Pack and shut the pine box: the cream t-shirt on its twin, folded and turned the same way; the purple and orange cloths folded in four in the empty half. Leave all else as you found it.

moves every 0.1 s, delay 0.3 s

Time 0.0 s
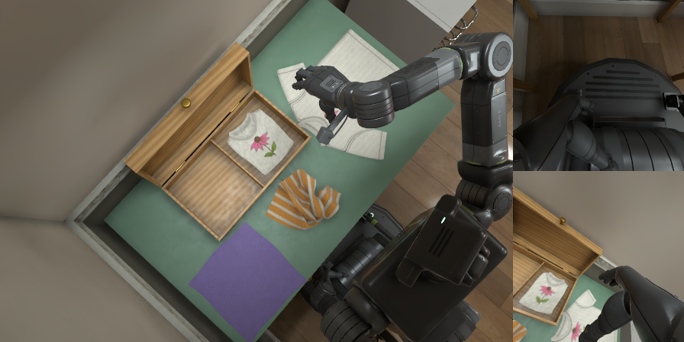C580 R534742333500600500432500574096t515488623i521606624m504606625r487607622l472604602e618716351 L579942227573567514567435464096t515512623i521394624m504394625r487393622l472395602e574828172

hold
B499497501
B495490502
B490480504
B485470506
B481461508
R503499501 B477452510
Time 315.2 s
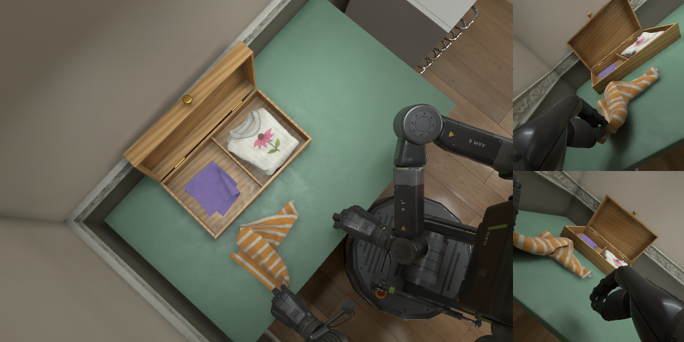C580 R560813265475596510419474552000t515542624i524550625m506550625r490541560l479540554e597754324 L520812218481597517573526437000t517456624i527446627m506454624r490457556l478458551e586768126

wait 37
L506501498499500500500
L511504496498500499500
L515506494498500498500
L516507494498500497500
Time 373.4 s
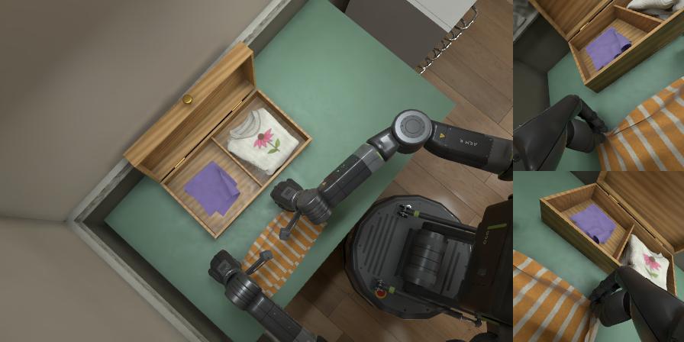C580 R523827280515597483425522562000t518537623i524548625m506542623r490543556l478542551e598768322 L485826236517598485574478436000t510465625i523456623m506452625r490457556l478459551e556771179

hold
L502498500
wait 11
Rt502530486 Lt509461481
Rt501523490i496489494m499494494r500499502l501499501 Lt508469487i497508496m499511493r500500501l500500501
Rt499506498i499504500m501510500r500498504l501499504 Lt506488495i501492501m500496498r500500504l501502503
Rt497491501i501518501m501522502r500498508l500499505 Lt505506499i502480502m501484500r500501506l501502505
Rt497487502i500517501m500518501r500499505l501498507 Lt505511500i500481502m501482501r500502508l501502507
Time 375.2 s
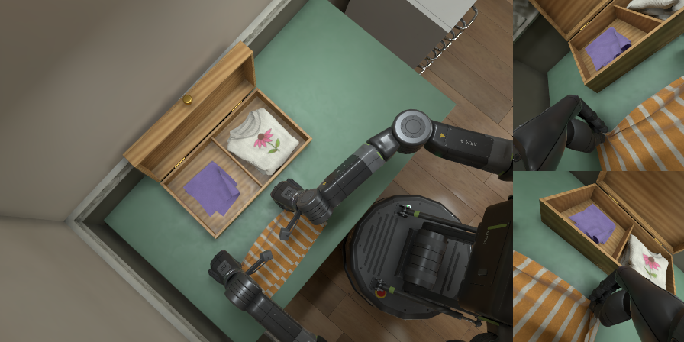C580 R523826280515597483425522562000t518537623i524548625m506542623r490543556l478542551e598768322 L485826236517598486574478436000t510465625i523456623m506452625r490457556l478459551e556771179

Rt497485502i499515499m500517501l500499505 Lt502515501i500482500m500484501
Rt499493501i499506500m500508501r500500502l500499503 Lt500507501i499492500m500493501r500502503l500500503
Rt500498500i499502500 Lm500499500r500501501
Rr500500502 Lr500500501
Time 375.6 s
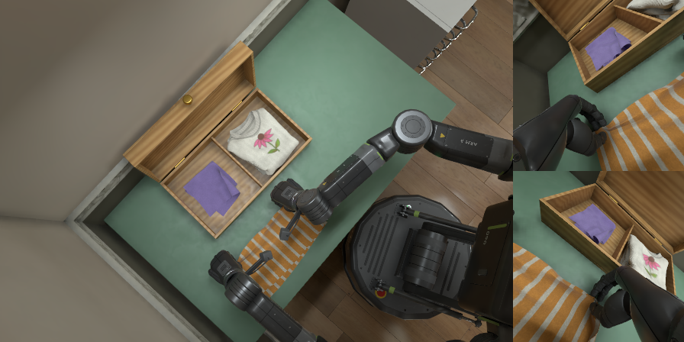C580 R523826280515597483425522562020t515529624i525565626m506562624r490541563l479539558e598768322 L485826236517598486574478436020t515471624i524437626m506435625r490459564l479461558e556771179

Rt500501500r500500502
hold
hold
R500490501502500501500 L501490501501500501500
R499481501503499502500 L501481502502500503500
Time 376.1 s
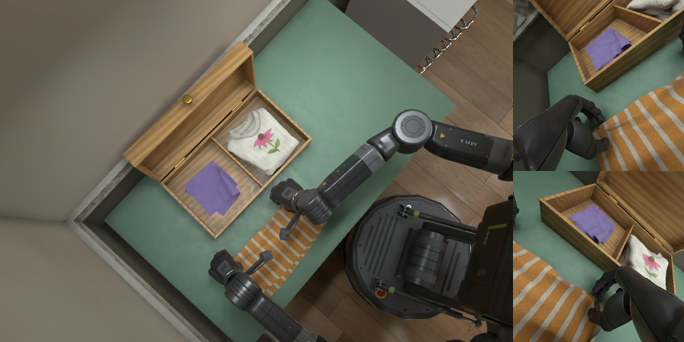C580 R523826280515597483425522562028t515525624i524569626m507569626r490541566l478539560e598768322 L485826236517598486574478436029t515475625i524431625m506431625r490460566l478461559e556771179

R498474500504497504500 L505474499505497504500
R499475498504495506500 L511474496507494504500
R499476497503493507500 L516475493508492504500
R499477496503492507500 L517477494507492504500
R499485498501495505500e501491504 L512485496505495502500
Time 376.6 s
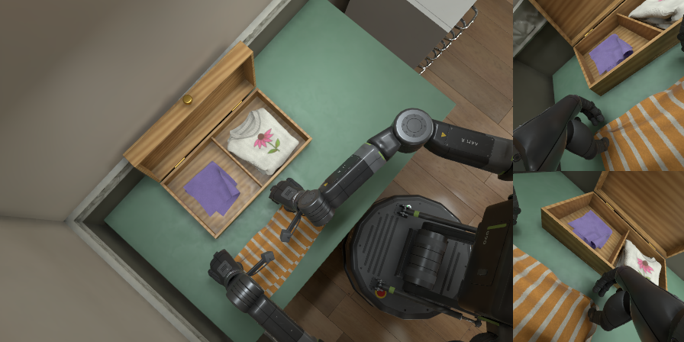C580 R522819280511599488423517561028t515525624i524569626m507569626r490541566l478539560e598764323 L486819236513599490576484437029t515475625i524431625m506431625r490460566l478461559e557770172

hold
hold
R501499501500500500500
hold
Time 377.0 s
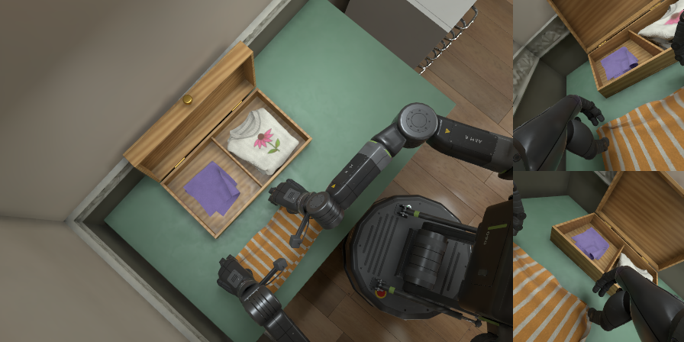C580 R521812279504600491417508555028t515525624i524569626m507569626r490541566l478539560e598760325 L491812234509600500582492443029t515475625i524431625m506431625r490460566l478461559e559769163

R502498500
hold
L501498500
R502499501 L501498500
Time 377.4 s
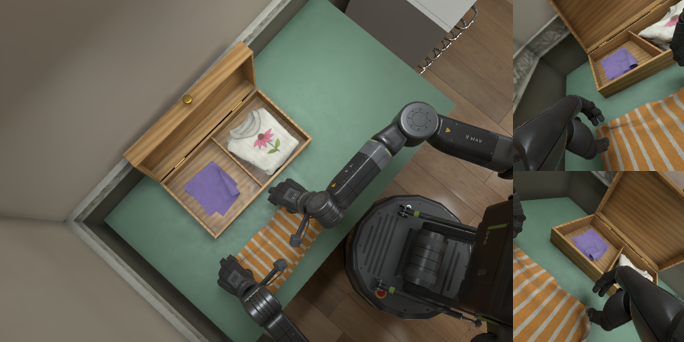C580 R521812279504600491417508555028t515525624i524569626m507569626r490541566l478539560e598760325 L491813234510600500582492443029t515475625i524431625m506431625r490460566l478461559e559769163

hold
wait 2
R499494498499495502500t500494500i500505500m500505500 L509493499502495500500t500505500i500495500m500495500e502496491
R496489496497489504500t500489500i500511500m500511500 L517488497504491500500t500511500i500489500m500489500
R494485496496486505500t500484500i500515500m500515500 L522485495506488500500t500515500i500485500m500485500
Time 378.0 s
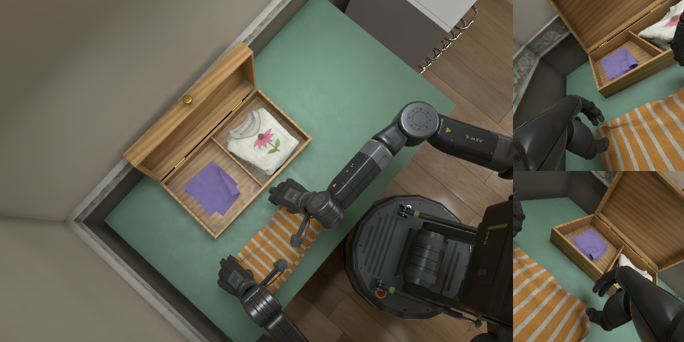C580 R521812279504600491417508555028t515525624i524569626m507569626r490541566l478539560e598760325 L491812234510600500582492443029t515475625i524431625m506431625r490460566l478461559e559769163

R494485495496485505500t500485500i500514500m500514500 L522485495507488499500t500515500i500486500m500485500
R495489494496486505500 L521489497507488499500i500491500
R495492492495485505500 L521492499506488499500
R495494492494485505500 L521495499506487500500m500499500
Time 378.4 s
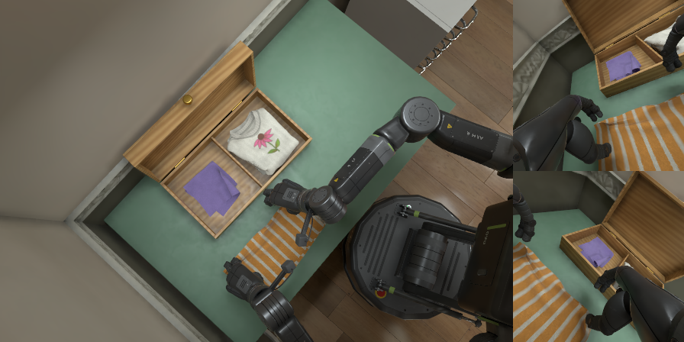C580 R519808277500599487408505540059t515510624i524584626m507584626r490541566l478539560e600760329 L498808233509599508589496455059t515490625i524416626m506416625r490460566l478461559e562768155

R495494492494485504500i500501500 L520494499506487500500
R496495491494485504500e503504504 L520495499507488501500
R497496491494485504500 L519496500507488501500
R498497491494485504500 L518497501506488501500
